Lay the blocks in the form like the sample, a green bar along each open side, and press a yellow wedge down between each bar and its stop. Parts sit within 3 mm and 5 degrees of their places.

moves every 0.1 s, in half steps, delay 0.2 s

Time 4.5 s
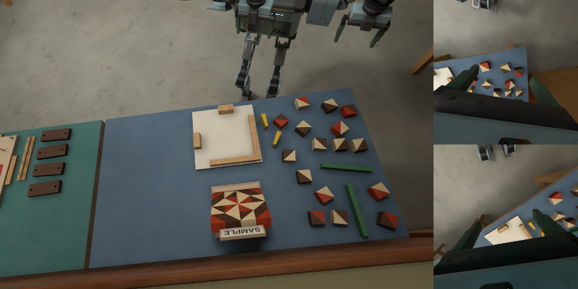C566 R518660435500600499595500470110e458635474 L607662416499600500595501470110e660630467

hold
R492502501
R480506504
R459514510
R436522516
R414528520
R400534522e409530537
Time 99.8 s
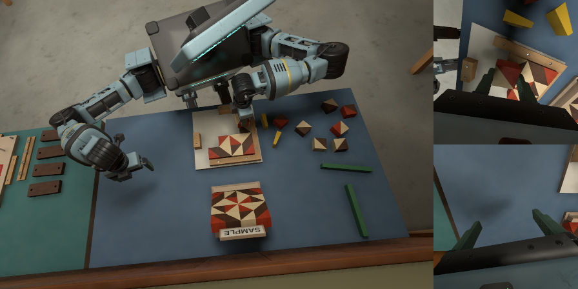C566 R405692307500600500595500532110e348668349 L499709367500600500514500401047e575654387

L485504495
L498504498
hold
hold
L500502500
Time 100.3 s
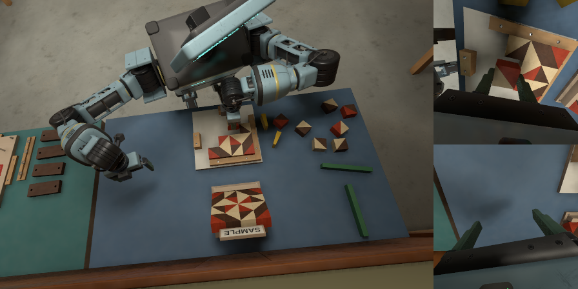C566 R405692307500600500595500532110e348668349 L494710365500600500508500400047e570654383

hold
hold
hold
L501514504500500498500
L501530506498502498500
L501542504
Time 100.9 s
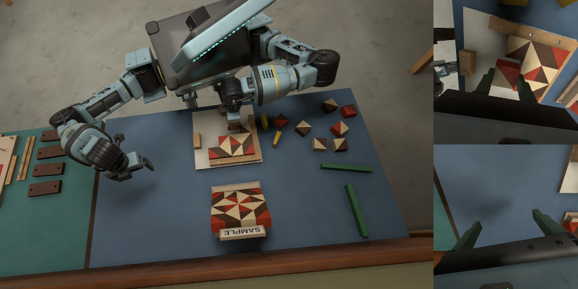C566 R405692307500600500595500532110e348668349 L494711366501600500509500400047e570655383

L502544500500500500500
L502538500
L500524500
L500514500
L504508499e503494504
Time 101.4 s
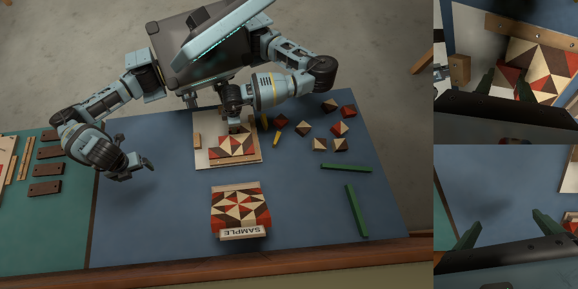C566 R405692307500600500595500532110e348668349 L494721366501600500508500400047e571660381

L506504501e501494504
L504500501500500500510
L504502501500500498506
L502500502498500498500
L500496500486500499500
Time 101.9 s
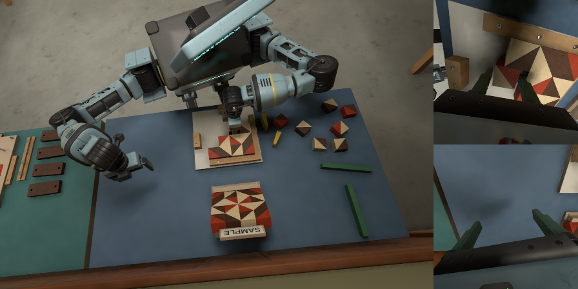C566 R405692307500600500595500532110e348668349 L495722366501600499508499400054e571660382

L500492500473500497500
L500490500467500496500
L501490496467500498500
L502492487477500498500
L502496479487500498500
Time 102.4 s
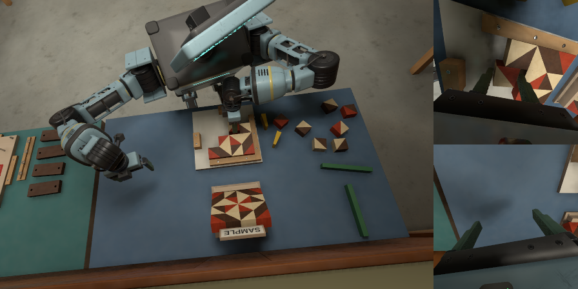C566 R405692307500600500595500532110e348668349 L495720366503597476507476403053e571655383

L502500477
L503500481
hold
hold
L500496502
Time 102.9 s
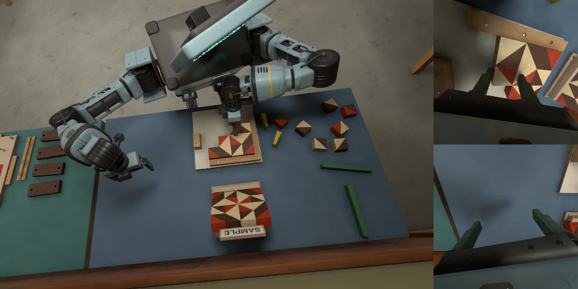C566 R405692307500600500595500532110e348668349 L496720362503596471507471405053e571655383

L499492506
L499486506
L501478504
L511474502502494500500
L525476505502486502508e518484523
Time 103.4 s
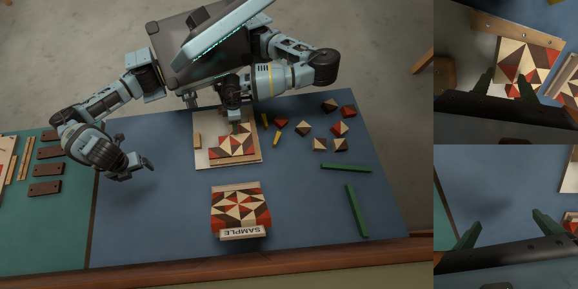C566 R405692307500600500595500532110e348668349 L496717363503596471507471405053e571654384

L555486510504474501500e539490537
L584498515506464501500e561502554
L610502520509458502500e579516575
L624502524509454504500e584524594
L631502525509452504500e583530607
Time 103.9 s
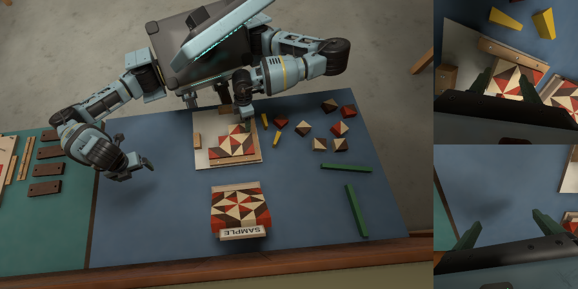C566 R405692307500600500595500532110e348668349 L514714365509597477533475409061e585653397

L629500525507452505500e569530611
L628500523507454505500
L630500521507454505500
L630502523507452505500
L630502523505452505500
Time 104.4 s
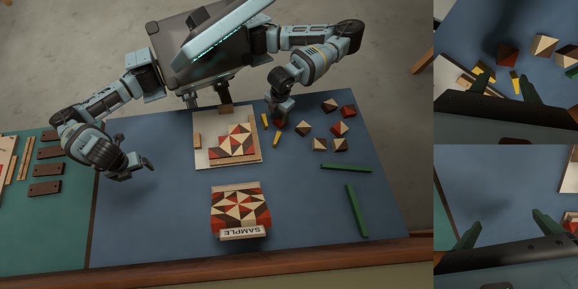C566 R405692307500600500595500532110e348668349 L550714371511599489570484431061e604663427

L628502521505454505500e515528591
L628500521503454508500
L628500519503452508500
L630500521503452506500
L630500519501452506500
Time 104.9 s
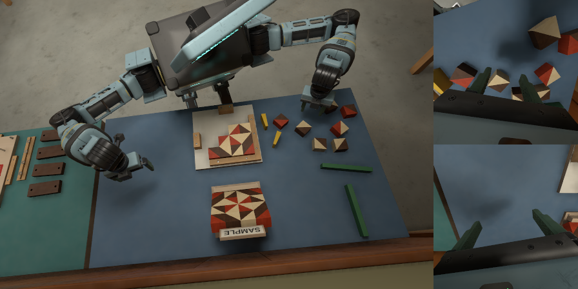C566 R405692307500600500595500532110e348668349 L585714377506600497595493468061e608672451

L628500519501454506500
L617502517501460506500
L602504514499466504500
L573508509498480502500
L543512502500492500500
